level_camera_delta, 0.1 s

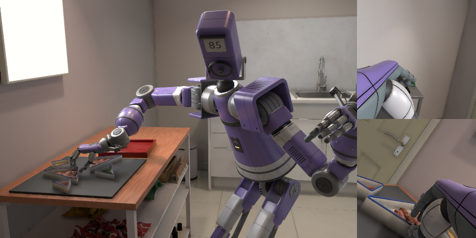R -445 497 1465, -49 87 -12, -84 -50 -19, 16, tips 15 32 124, 21 62 125, 4 63 126, -13 63 121. L 339 227 884, -83 54 -14, 11 41 91, 96, tips 15 12 123, 21 -106 124, 4 -106 125, -13 -107 122. Base. Camera 550, -1 20 98, 100 3 0

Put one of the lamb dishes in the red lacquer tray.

R500511500500500500490t500505500i500496500m500494499r500496500 B500500500
